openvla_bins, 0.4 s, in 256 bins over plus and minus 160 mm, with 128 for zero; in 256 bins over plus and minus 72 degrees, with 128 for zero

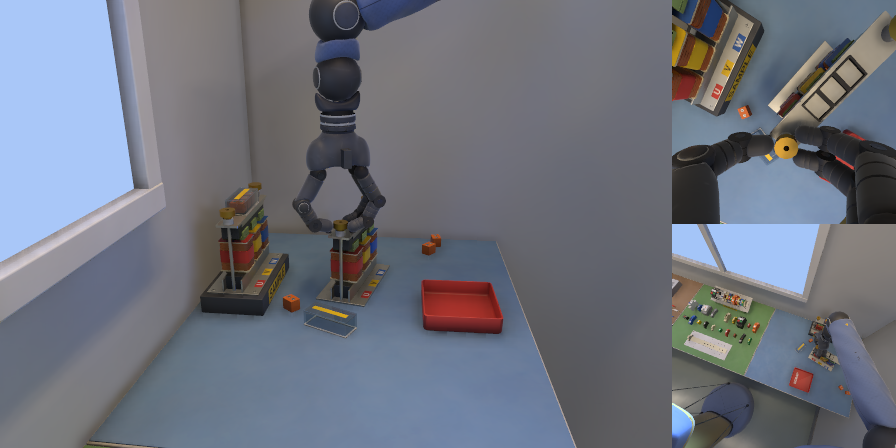R 6 10 950, 1 94 33, 95 -12 30, 23, tips 0 -23 159, 15 22 160, -15 22 160. Base. Camera 1322, -1 -94 -34

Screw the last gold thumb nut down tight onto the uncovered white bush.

129 129 127 127 58 103 38 128 128 128 128 128 128 128 128 128 128 128 128
